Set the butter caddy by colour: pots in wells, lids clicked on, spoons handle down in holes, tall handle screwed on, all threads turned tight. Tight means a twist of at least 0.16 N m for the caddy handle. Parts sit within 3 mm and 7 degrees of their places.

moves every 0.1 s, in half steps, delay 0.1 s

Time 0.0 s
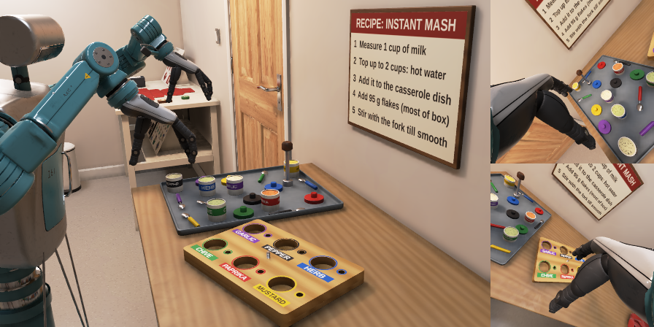C518 R454572482500600500599500512096t515488623i521606624m504606625e399560423 L455561598500600500401500487096t515512623i521394624m504394625e398538657

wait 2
R500502500 L500502500
Re495494497 Le498494504
Re490488497 Le495492502
R500500500e488484496 Le495490502
Re487484495 Le495488502
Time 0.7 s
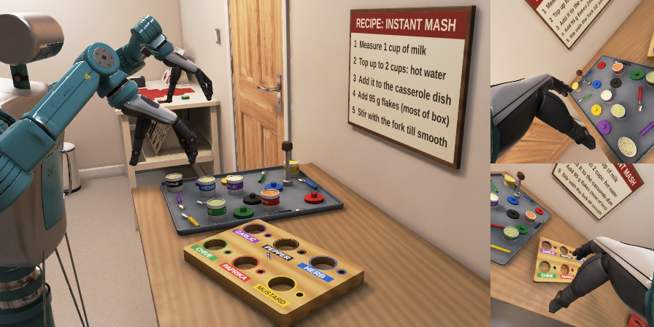C518 R454572482500600500599500512096t515488623i521606624m504606625e397558423 L455561598500600500401500487096t515512623i521394624m504394625e397537657

Re487482495 L502504501e492486503
Re484478496 Le492484503
R500502500e482474495 Le490482502
Re480470495 Le490478502
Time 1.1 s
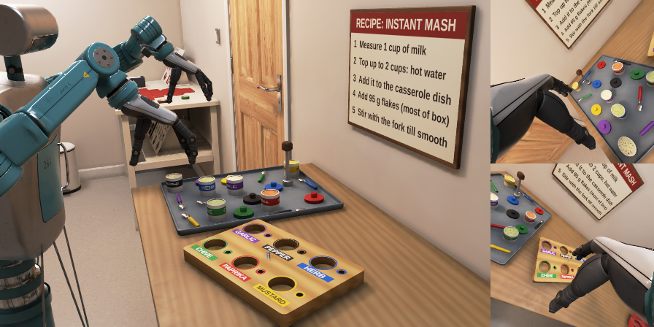C518 R454572482500600500599500512096t515488623i521606624m504606625e394553422 L455561599500600500401500487096t515512623i521394624m504394625e396533657

Re482472495 Le490480502
Re482470495 Le491478500
Re484470496 Le491478500
Re486474497 Le491480500
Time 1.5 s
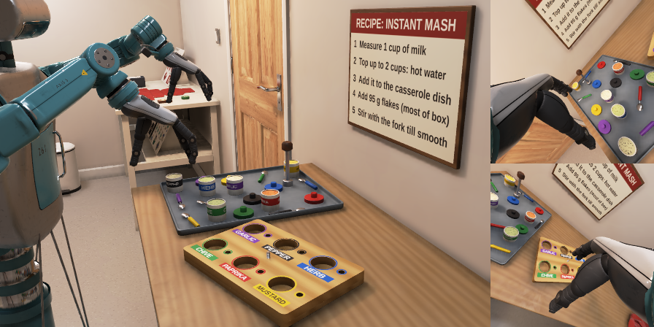C518 R454572482500600500599500512096t515488623i521606624m504606625e391547421 L455561598500600500401500487096t515512623i521394624m504394625e393529657

Re486472497 Le491480500
Re486468497 Le491478500
Re487470498 Le491478500
Re489472499 Le492478498
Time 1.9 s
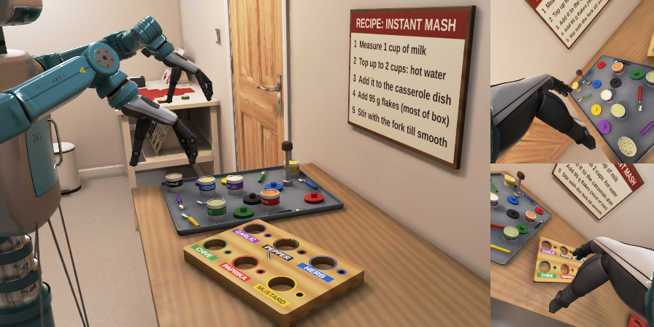C518 R454572482500600500599500512096t515488623i521606624m504606625e388540421 L455561598500600500401500487096t515512623i521394624m504394625e392524657

R500500500e489472499 Le492478498
Re489470499 Le492478498
Re491470500 Le492478498
Re491472500 Le495478497
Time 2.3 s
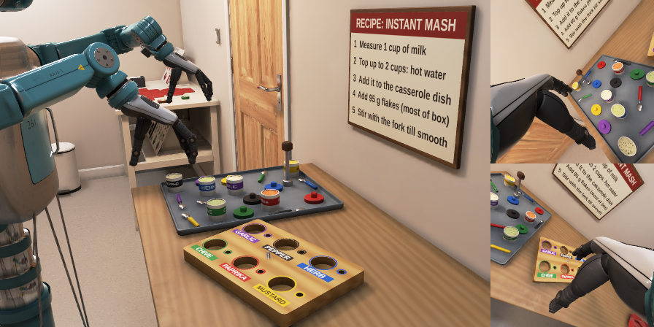C518 R454572482500600500599500512096t515488623i521606624m504606625e386534421 L455562598500600500401500487096t515512623i521394624m504394625e390519657

R500500500e493474501 L500500500e495478497
Re493474501 Le495480497
Re493472501 L500498500e495480497
R500498500e493472501 Le495478497
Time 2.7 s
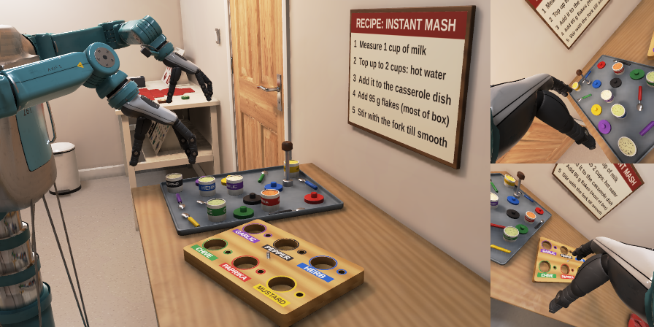C518 R454572482500600500599500512096t515488623i521606624m504606625e384528421 L455561598500600500401500487096t515512623i521394624m504394625e389515657

Re495474502 Le495478497
Re495480502 Le496482498
L500500500
R500498500e497490501 L500498500e498492499
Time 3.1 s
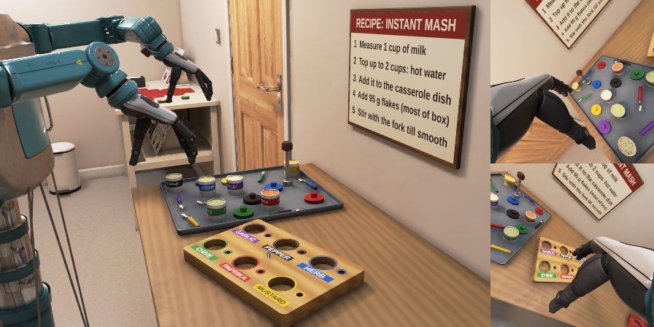C518 R454572482500600500599500513096t515488623i521606624m504606625e383524421 L455561598500600500401500487096t515512623i521394624m504394625e388511656

L500498500
hold
hold
hold
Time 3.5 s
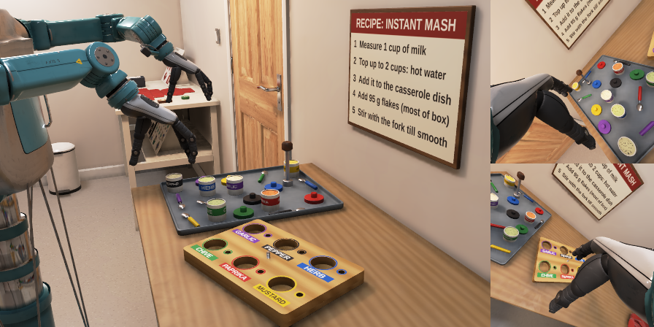C518 R454572482500600500599500512096t515488623i521606624m504606625e383524422 L455561598500600500401500487096t515512623i521394624m504394625e388511656

hold
B507498498
B520495495
B535491491
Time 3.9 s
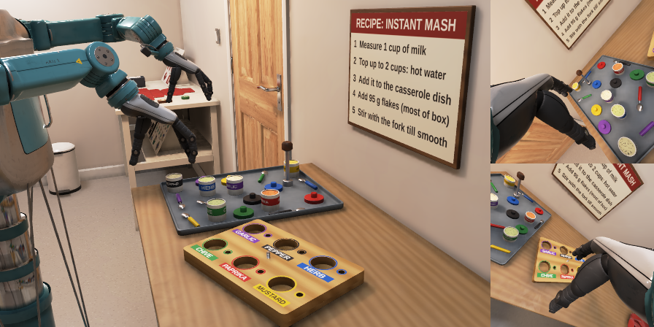C518 R456571481500600500599500512096t515488623i521606624m504606625e386523421 L457561597500600500401500488096t515512623i521394624m504394625e392510655

B545488488
B547487488
B541489490
B528492493
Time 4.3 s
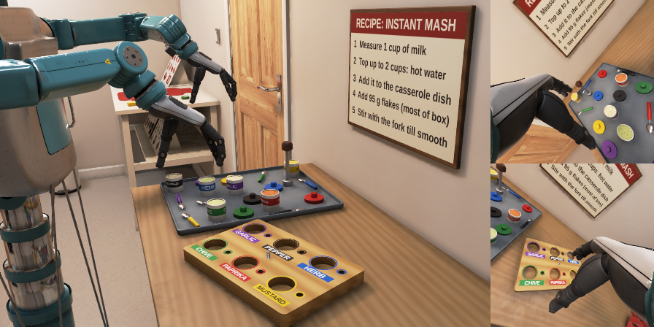C518 R473572474500600500600500509096t515488623i521606624m504606625e402523416 L478561590500600500400500491096t515512623i521394624m504394625e416510650

B511496497
B503495499
B506487498
B513476497
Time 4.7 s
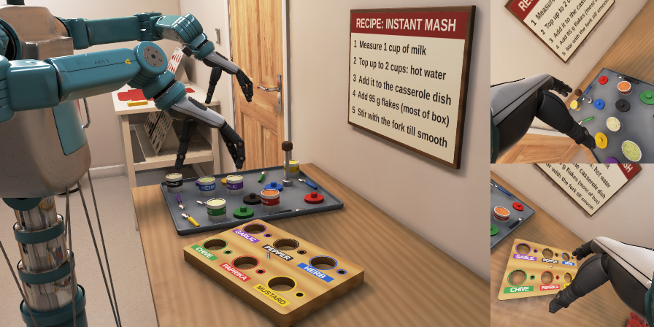C518 R478571471500600500600500508096t515488623i521606624m504606625e405523412 L484561587500600500400500492096t515512623i521394624m504394625e421510646

B520466496
B525458496
B529452495
B532448494
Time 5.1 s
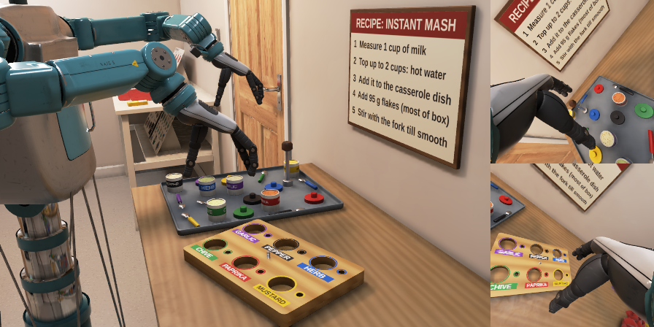C518 R487571454500600500600500507096t515488623i521606624m504606625e415523395 L495561570500600500400500493096t515512623i521394624m504394625e434510629

B533445494
B533444494
B532445494
B530449494
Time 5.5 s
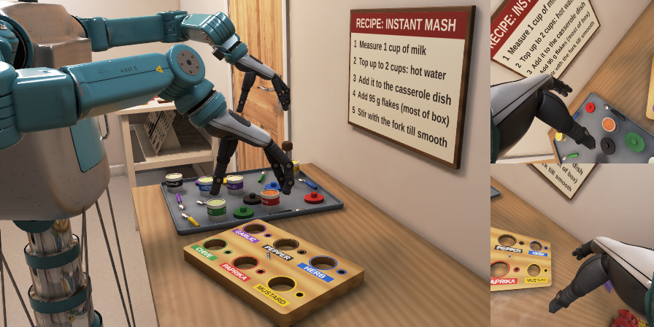C518 R504572425500600500600500504096t515488623i521606624m504606625e428523371 L514561541500600500400500495096t515512623i521394624m504394625e452510604

B527454495
B524460495
B519468496
B514477497
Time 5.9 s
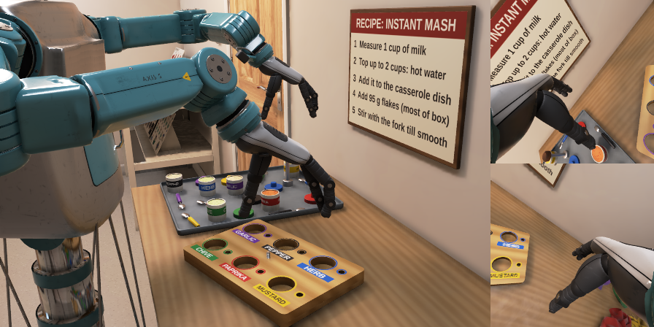C518 R513572407500600500600500503096t515488623i521606624m504606625e438523353 L525561523500600500400500497096t515512623i521394624m504394625e465510586

B508487499
hold
hold
hold
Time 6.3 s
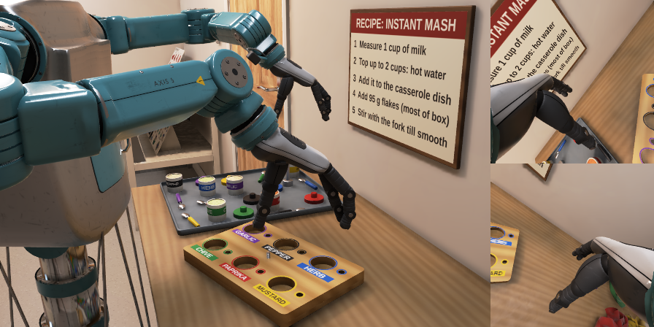C518 R516572402500600500600500503096t515488623i521606624m504606625e440523349 L528561518500600500400500497096t515512623i521394624m504394625e467510582

hold
hold
hold
hold
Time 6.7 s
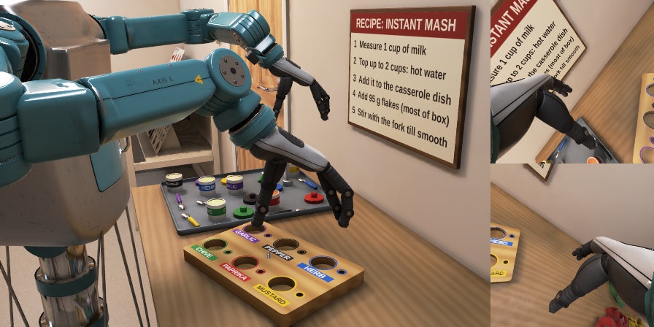C518 R516572402500600500600500503096t515488623i521606624m504606625e440523349 L528561518500600500400500497096t515512623i521394624m504394625e467510582

hold
hold
Li501500500m501500500
Li502500500
Li502500500m502500500
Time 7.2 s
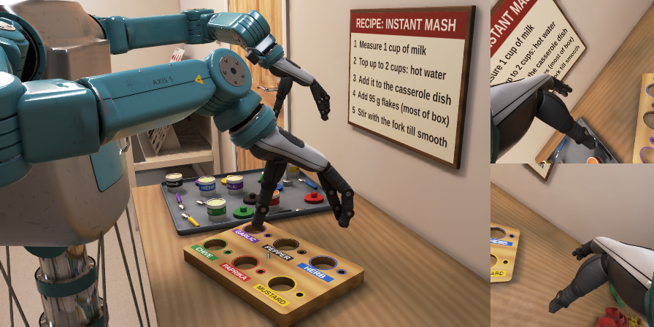C518 R516571403500600500600500503096t515488623i521606624m504606625e440523349 L528561519500600500400500497096t515512623i523395624m505394625e467510582

hold
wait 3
R491470487500478500500 L486496527t500499501i501502501m500502500
R481442470500456500500 L472494555500502500500t500497501i500505501
R465434449500444500500 L460506574t500490503i500508502m500505501
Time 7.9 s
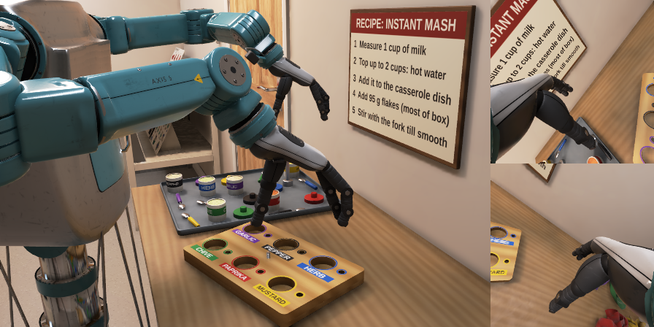C518 R515568400500600500599500513096t515488623i521606624m504606625e435520347 L526561522500600500400500497096t515512623i524396625m506395625e463510587

R454446432500438500500 L457526577500504500500t500496501i500505500m500504500
R448464418500436500500 L461546572t500497500m500504500
R446476412502434501500 L467558566t500498499i500502499m500504499
R445488409501434503500 L470568559500502500500t500497500i500502500m500505500
